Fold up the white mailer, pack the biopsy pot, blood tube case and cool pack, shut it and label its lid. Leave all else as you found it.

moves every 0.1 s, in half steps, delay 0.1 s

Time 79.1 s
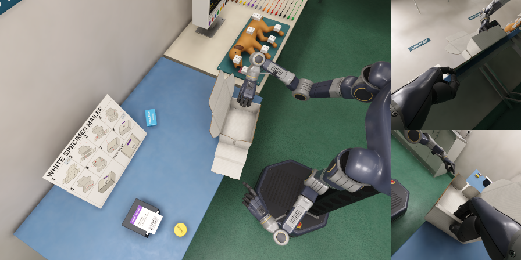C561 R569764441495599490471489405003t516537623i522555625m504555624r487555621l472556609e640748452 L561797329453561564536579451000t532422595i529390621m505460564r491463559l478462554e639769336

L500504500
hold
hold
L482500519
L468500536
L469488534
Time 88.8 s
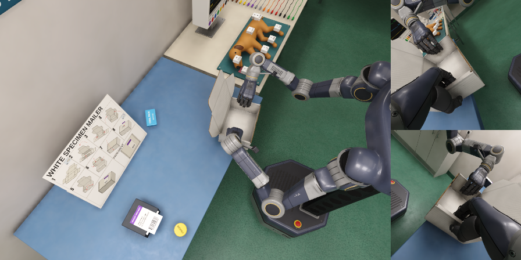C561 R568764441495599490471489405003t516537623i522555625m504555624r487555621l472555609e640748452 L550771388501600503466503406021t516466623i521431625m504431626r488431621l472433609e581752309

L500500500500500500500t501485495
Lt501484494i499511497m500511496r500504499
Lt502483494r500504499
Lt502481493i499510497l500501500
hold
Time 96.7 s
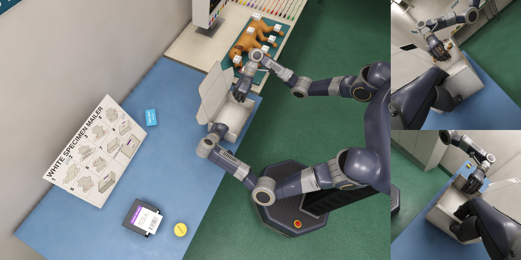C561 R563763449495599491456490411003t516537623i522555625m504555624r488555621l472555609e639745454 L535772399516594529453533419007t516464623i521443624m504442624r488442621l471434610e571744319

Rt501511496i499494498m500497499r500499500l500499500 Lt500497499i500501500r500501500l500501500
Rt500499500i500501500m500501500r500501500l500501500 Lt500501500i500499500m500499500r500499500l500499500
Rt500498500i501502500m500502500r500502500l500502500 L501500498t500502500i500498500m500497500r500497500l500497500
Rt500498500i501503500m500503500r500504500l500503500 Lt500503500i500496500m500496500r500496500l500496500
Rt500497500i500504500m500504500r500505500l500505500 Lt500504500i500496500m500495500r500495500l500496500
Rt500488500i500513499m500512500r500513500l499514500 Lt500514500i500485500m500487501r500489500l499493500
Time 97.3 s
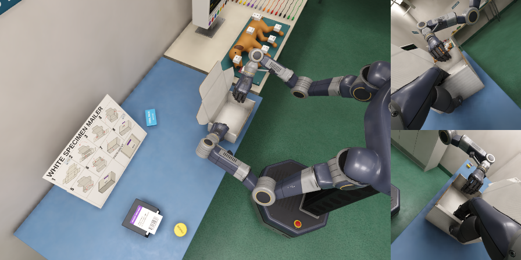C561 R563764449495599491456490411010t516534623i522558625m504558624r487558622l472557610e639746454 L535772399517594530453534419013t515467623i521440624m504439624r488439621l471431610e571744319

Rt500482501i500520500m500519501r500516500l500521500 Lt500521501i500478501m500480502r500483501l500483500
Rt500476501i500525500m500524501r500521500l500524500 Lt500525501i500474501m500480502r500478501l501477498
Rt499480501i499520501m500520501r500522500l499521499 Lm500482501l501484498
Ri499511500m500513500r500515500l501513498 Lt500510500r500487499l501494498
hold
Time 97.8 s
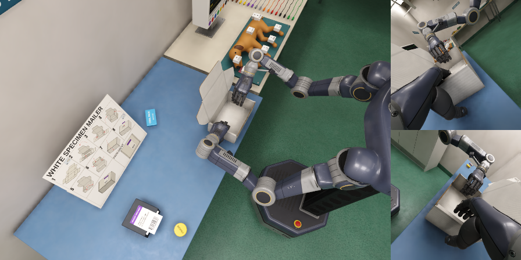C561 R563763449495599491456490411065t515507625i521587626m504586626r487586622l471588609e639746454 L535772399517594530453534419068t515495624i521411626m504413626r488414622l472407608e571744319

hold
Lr500499500
hold
Rl499504499
R501494498 L503494500501498498500
R501474498500502500500 L502476501507496495500
R504448498 L502454501
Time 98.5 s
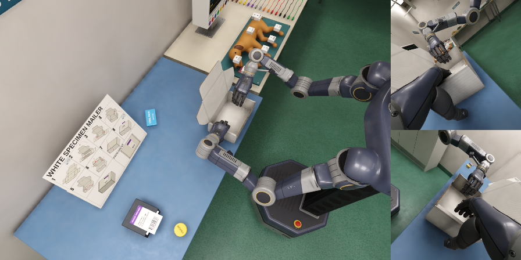C561 R563763449495599491456490411071t515504625i521589625m504589625r487589622l473590609e639745454 L535771399517594530454535419073t515497624i521410626m504410626r488409622l472408608e571744319

R509428502 L502434501501498498500
R515420510e490466528 L502418501
R544436528e520474548 L501412493
R570458544e551486557 L501418480
R571476546e558490553 L499438448
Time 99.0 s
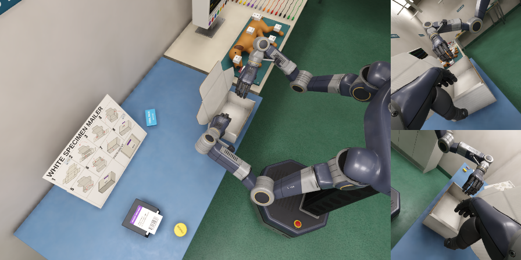C561 R570745453495600491455490411071t515504625i521589625m504590625r487589622l473592608e642739464 L535751398518593533456538419073t515497624i521410626m504409626r488409622l472408608e567739318

R556486536e551488542 L497462415500498500500
R532494518e531492523 L487482399498490499500
L476494397494478498500
L463506400490466497500
L456512405488456495500e524508445
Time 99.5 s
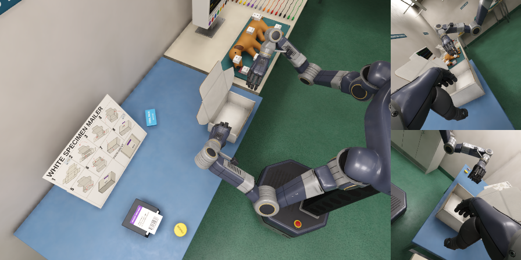C561 R580743460495599491455490411071t515504625i521589625m504590625r487589622l473592608e649738469 L530744374515593532467536413073t515497624i521410626m504409626r488409622l472408608e571740304

L455514409488452495500e526506446
L455514409487450497500
L454514408487450497500
L454514408487452497500
L453514409487452494500
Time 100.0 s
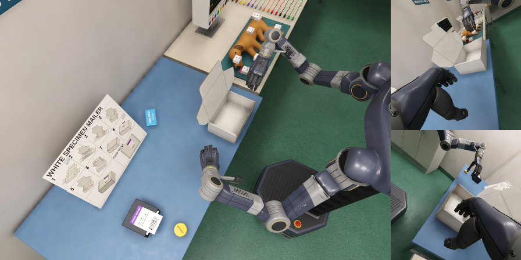C561 R579743460495599491455490411071t515504625i521589625m504590625r487589622l473592608e649738469 L518748351506596527507526404073t515497624i521410626m504409626r488409622l472408608e577742293

L453514409487450494500
L453514409487450497500e514494470
L454514411486452499500e511490470
R503498500 L454512411486452499500
L451514411487450497500
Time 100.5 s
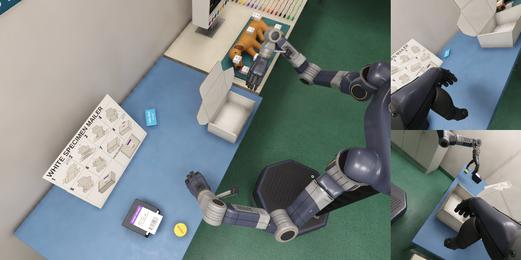C561 R579743459495599491455490411071t515504625i521589625m504590625r487589622l473592608e649738469 L504752325500599516552513415073t515497624i521410626m504409626r488409622l472408608e582741285

L451514411487450497500
L453514409487452497500
L453512409487452497500
L455512414487452497500e489474488
L460510429488460498500e489476491
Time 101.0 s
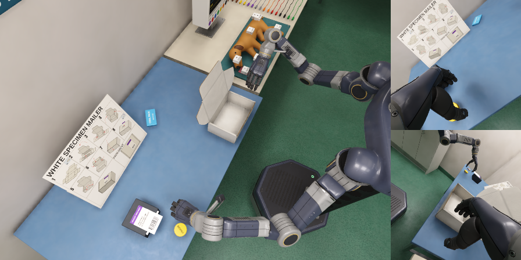C561 R579742459495599491455490411071t515504625i521589625m504590625r487589622l473592608e649738469 L490757299500600504585502448073t515497624i521410626m504409626r488409622l472408608e581737281

L471508447490470500500e487482497
L485504475494484501500
hold
hold
L504498501500500500500
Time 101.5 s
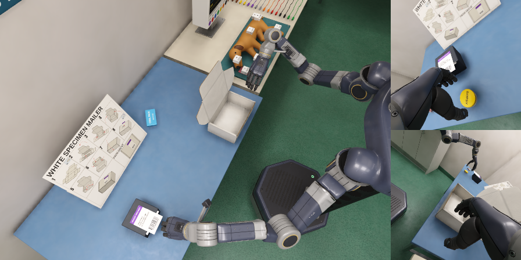C561 R579743459495599491455490411071t515504625i521589625m504590625r487589622l473592608e649738469 L483759287501600497595498469073t515497624i521410626m504409626r488409622l472408608e579733280

hold
hold
L504496501
R503498503
L504496501
hold
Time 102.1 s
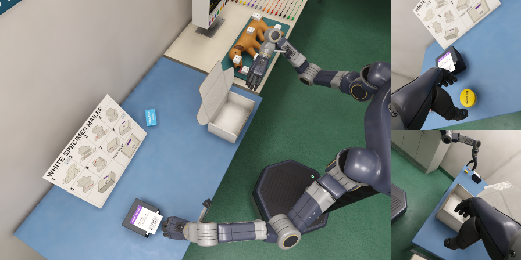C561 R579742460495599491455490411071t515504625i521589625m504590625r487589622l473592608e649737469 L483758287501600497595498469073t515497624i521410626m504409626r488409622l472408608e579733280

hold
hold
L503520500
L503542500502500501500
L503554500504500501500
L503556497
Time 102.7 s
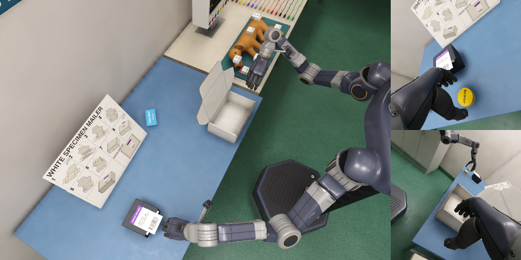C561 R579742460495599491455490411071t515504625i521589625m504590625r487589622l473592608e649737469 L484763287501600498595499469073t515497624i521410626m504409626r488409622l472408608e580735281

L501550498502500501500
L503538500
L504518501
L503504500
hold
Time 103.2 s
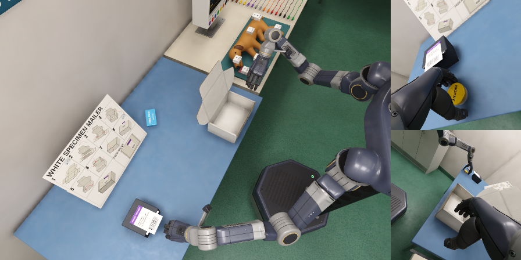C561 R579742460495599491455490411071t515504625i521589625m504590625r487589622l473592608e649737469 L484775286500600500595500469073t515497624i521410626m504409626r488409622l472408608e583740283

hold
L502496501
hold
L502496501
L502496501
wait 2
Lt500494500i500504500m500505500r500505500l500510502
hold
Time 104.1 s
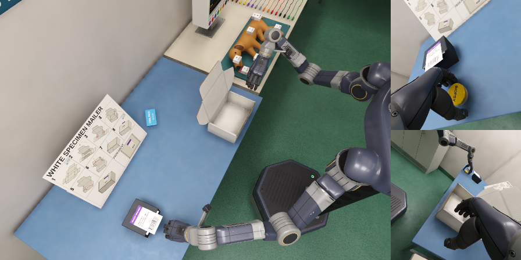C561 R579742460495599491455490411071t515504625i521589625m504590625r487589622l473592608e649737469 L483775286500600500595500469072t515497624i521410626m504410626r488409622l472408608e582740283

Li500504500m500505500r500505500
Lt500495500i500504500m500505500r500505500l500505500
Lt500495500i500504500m500505500r500505500
Li500504500m500506500r500505500l500503500
Lt500496500i500504500m500506500r500505500l500504500
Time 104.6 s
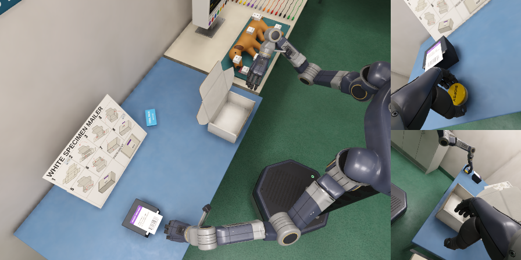C561 R579742460495599491455490411071t515504625i521589625m504590625r487589622l473592608e649737469 L483775286500600500595500469056t515488624i521417626m504418626r488417622l472420609e582740283

Lt500496500i500505500m500506500r500505500l500504500
Lt500496500i500505500m500506500r500505500l500504500
Lt499501500i500505500m500501499r500505500l500504500
Li500505500r500505500l500504500
Lt500496500i500501500m500502499r500505500l500502500
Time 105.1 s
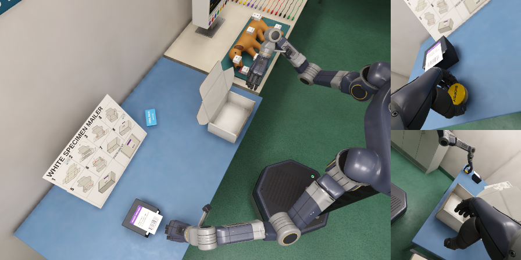C561 R579742460495599491455490411071t515504625i521589625m504590625r487589622l473592608e649737469 L483775286500600500595500469049t515487624i521423626m504423626r488425622l472426609e582740283

Lt501489499i500502499m500504499
Lt502483498i500505499m500505499
Lt501484498i500507499m500506499
Li500508499m500507499r500501500
Ll500501500
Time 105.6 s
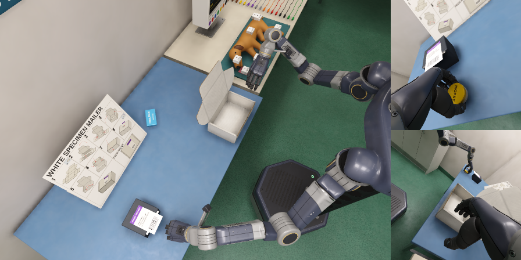C561 R579742460495599491455490411071t515504625i521589625m504590625r487589622l473592608e649737469 L483775286500600500595500469046t516484624i521423625m504424625r488429622l472428609e582740283

hold
hold
R523496519e522492518 L503468500
R544492541e546482535 L505440504
R563490559e565474543 L512424520
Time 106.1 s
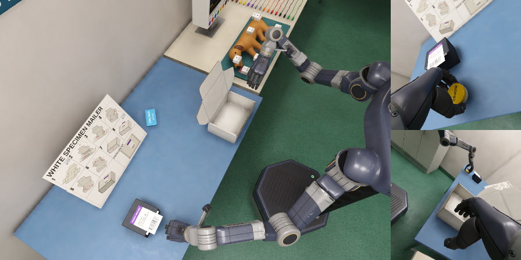C561 R582742462496600491455490411071t515504625i521589625m504590625r487589622l473592608e651737471 L483771286500600500595500469046t516484624i521423625m504424626r488430622l473428609e582739282

R574488568e574466545 L521426541500502500500
R575488572e578458543 L531446567
R573490572e576454537 L539468589500502500500e509518508
R561492561e564454529 L545476599e508520512
R545492542e549460519 L548476596501504498500
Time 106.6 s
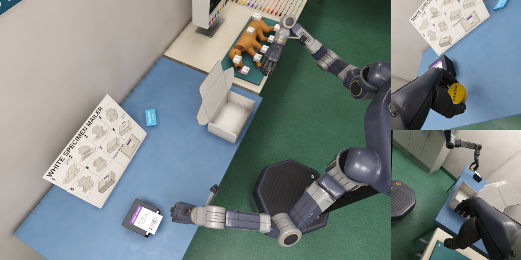C561 R603739482495599491455490411071t515504625i521589625m504590625r487589622l473592608e675725484 L492756306500600499595500468046t516484624i521423625m504424626r488430622l473428609e583740283

R525494523e525476510 L548478596
L549480595500504500500
R501500498 L553480593500506500500
L557480591501508498500
L560480591501510498500
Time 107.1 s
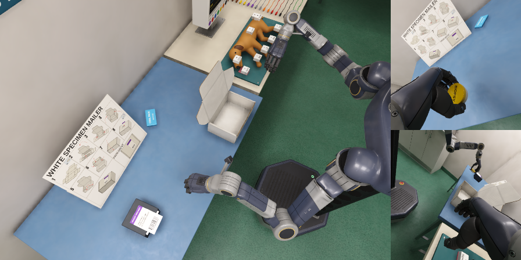C561 R606739485495599491455490411071t515504625i521589625m504590625r487589622l473592608e678722485 L505751330500600499593500464046t516484624i521423625m504424626r488430622l473428609e583744287

L561482589500510500500e491504521
L563486588500510500500e489502522
L561490589501508498500e484502529
L557492591501508498500e478498536
L553490593500506500500e473494542
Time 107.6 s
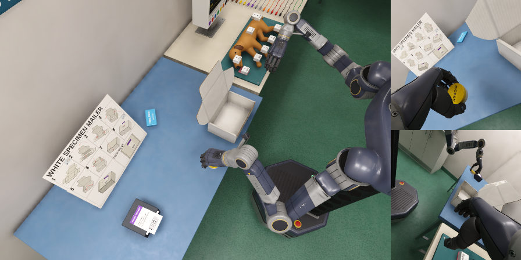C561 R606739485495599491455490411071t515504625i521589625m504590625r487589622l473592608e678722485 L521747355500600500590500456046t516484624i521423625m504424626r488430622l473428609e580746294

L549490597500504500500e468490549
L547492598e464486556
L544492598e465482562
L543492600e467480569
L540492600e470478574
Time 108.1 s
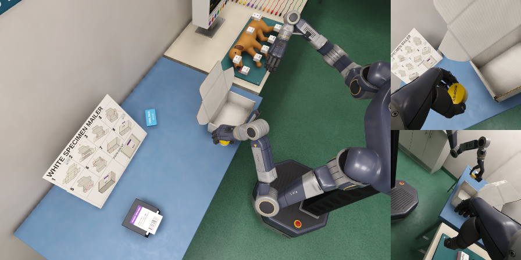C561 R606739485495599491455490411071t515504625i521589625m504590625r487589622l473592608e678722485 L534745382500600499589500454046t516484624i521423625m504424625r488430622l473428609e572743308

L540494600e475476578
L538494601e481474580
L540496600e488474584
L541498598e494474583
L541500598503502500500
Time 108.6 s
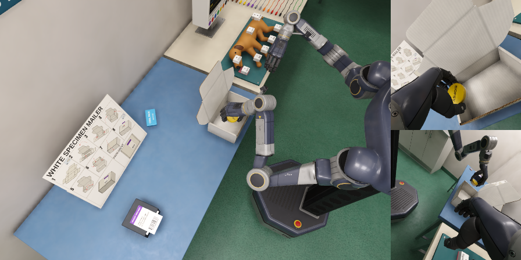C561 R606739486495599491455490411071t515504625i521589625m504590625r487589622l473592608e678722485 L546744413500600499589499454046t516484624i521423625m504424626r488430622l473428609e566734335

L542502597503504500500
L543506592502504501500
L536524573500504500500
L525546549t500486498i499508499m501508498
L512570523e516524500
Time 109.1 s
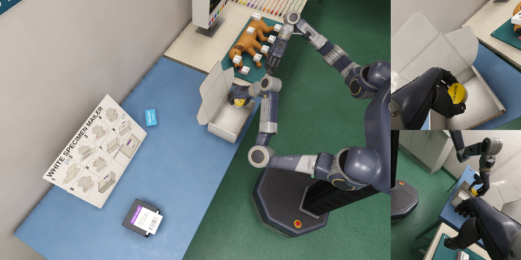C561 R606739486495599491455490411071t515504625i521589625m504590625r487589622l473592608e678722485 L556750436501600499587499451046t516484624i521423625m504424625r488430622l473428609e570732352

L505586504e515536481
L499588494e517542476
L501582496e518536478
L503560497
L500536497
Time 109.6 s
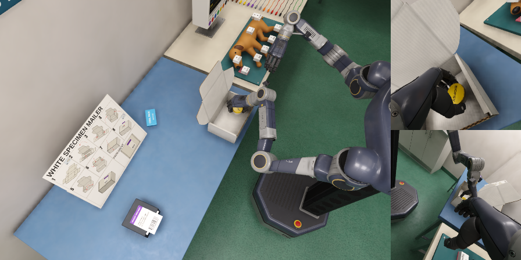C561 R606739485495599491455490411071t515504625i521589625m504590625r487589622l473592608e678722485 L557772437501600499587499451046t516484624i521424625m504424625r488430622l473428609e574741348

L500516497502500501500
hold
hold
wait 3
R501498496 L501500496
R499496494 L499500494
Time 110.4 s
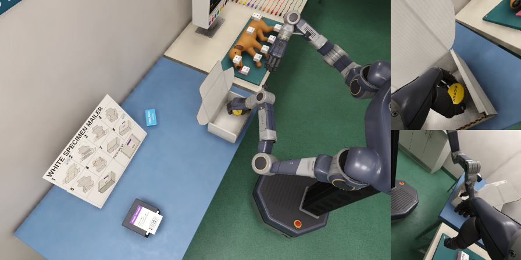C561 R606739486495599491455490411071t515504625i521589625m504590625r487589622l473592608e678722485 L557774437500600500587500451046t516484624i521424625m504424625r488430622l473428609e575742347

L499500494
hold
hold
hold
Lt500488498i500506499m500506498
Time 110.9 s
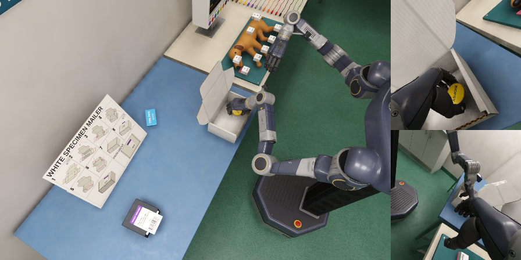C561 R606738485495599491455490411071t515504625i521589625m504590625r487589622l473592608e678722485 L556774436500600500587500451045t516484624i521424625m504424625r488430622l473428609e575742346

Lt500496500i500502500m500502500
Lt500501500i500499500m500499500r500499500l500499500
Lt500502500i500498500m500498500r500498500l500498500
Lt500503500i500497500m500497500r500496500l500496500
Lt500504500i500496500m500496500r500495500l500495500
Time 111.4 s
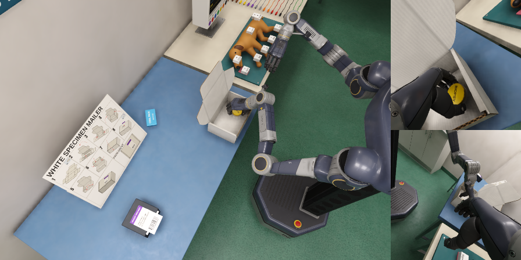C561 R606738485495599491455490411071t515504625i521589625m504590625r487589622l473592608e678722485 L556774436500600500587500451049t515486624i521422625m504423626r488429622l473428609e575742346

hold
Lt500501500m500497500r500491500l500493500
Ll500493500
Ll500494500
hold
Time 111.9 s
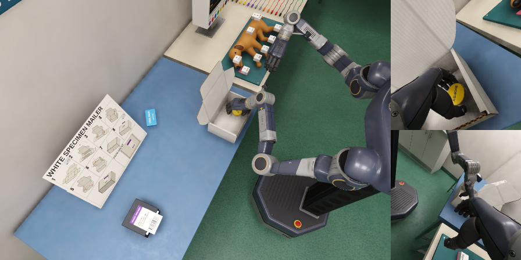C561 R606738485495599491455490411071t515504625i521589625m504590625r487589622l473592608e678722485 L556774436500600500587500451056t515489624i521418625m504418625r488418622l473417610e575742346

hold
L501472498t500506500i500493500m500493500r500493500l500495500
L501442498t500507500i500492500m500492500r500492500l500495499
L501424498
L501418496l500497499e478460521
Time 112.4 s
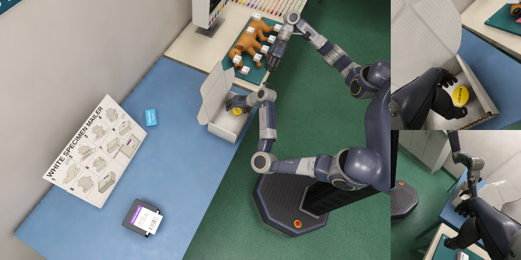C561 R606738485495599491455490411071t515504625i521589625m504590625r487589622l473592608e678722485 L556766437500600500587500451068t515495624i521412625m504411626r488411622l473412609e574740348

L501414496
L498416490
L486438460
L473464426500502500500
L466486405e484518425
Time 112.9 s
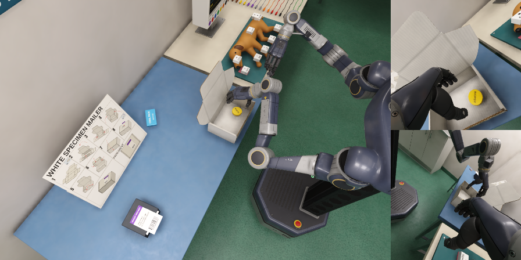C561 R606738485495599491455490411071t515504625i521589625m504590625r487589622l473592608e678722485 L553746428500600500587500450071t515496624i521410625m504410625r488410622l472408608e568732346

L464496398501502498500e490524417
L464500398503502500500e500530412
L466502400502504501500e509530414
L469502399502506501500e517530413
L467504398504506501500e525532412
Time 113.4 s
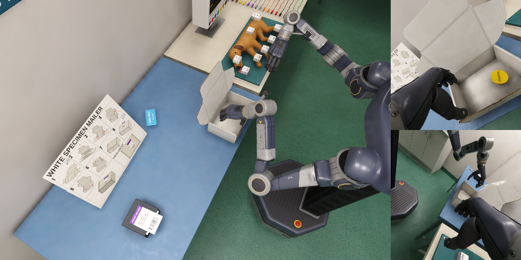C561 R606738485495599491455490411071t515504625i521589625m504590625r487589622l473592608e678722485 L544746404500600502585501448071t515496624i521410625m504410625r488410622l472408608e567739327

L468506397506508502500
L471508396505510504500
L476512397503512505500
L478514397502512504500
L478514397500510503500e555522442
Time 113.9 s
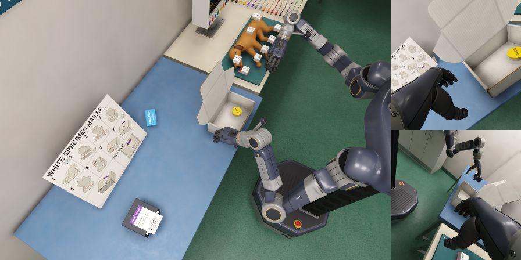C561 R605738485495599491455490411071t515504625i521589625m504590625r487589622l473592608e678722485 L536748376497600507580507440071t515496624i521410625m504410625r488410622l472408608e579749304

L478514397499508502500e550514448
L476514397497508500500
L474514399496506499500
L476514400494506498500
L476514397494504498500
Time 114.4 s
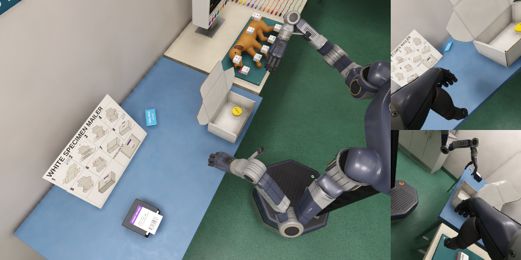C561 R605738485495599491455490411071t515504625i521589625m504590625r487589622l473592608e678722485 L529753345497600505575505434071t515496624i521410625m504410625r488410622l472408608e595754289

L473512398494504498500e517490467
L474512399493504499500e511484465
L472510399493504499500
L472510399494502498500
L470510401497502497500
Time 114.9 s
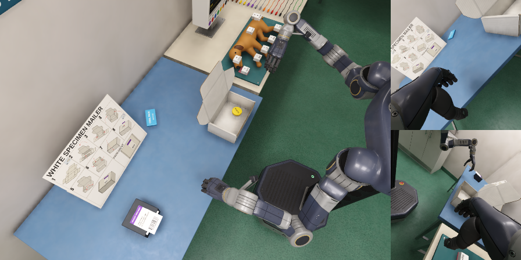C561 R605738485495599491455490411071t515504625i521589625m504590625r487589622l473592608e678722485 L521756317499600499573501431071t515496624i521410625m504410625r488410622l472408608e598750281

L470510401496504499500
L470510401496504499500
L469510402497504497500e487464471
L466510402500506500500e483458470
L465510404502506501500
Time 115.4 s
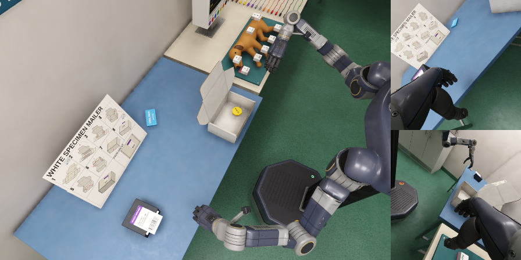C561 R605738485495599491455490411071t515504625i521589625m504590625r487589622l473592608e678722485 L513759292501600497570498429071t515496624i521410625m504410625r488410622l472408608e596744275

L471510419503506500500
L479508441503506500500
L488502470
L498500490
hold
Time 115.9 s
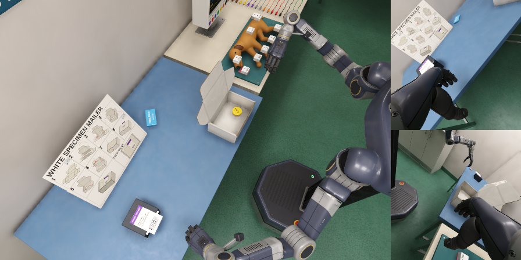C561 R605738485495599491455490411071t515504625i521589625m504590625r487589622l473592608e678722485 L506761276501600500567499425071t515496624i521410625m504410625r488410622l472408608e591735271

hold
L502498501
hold
L503498503
L502500504
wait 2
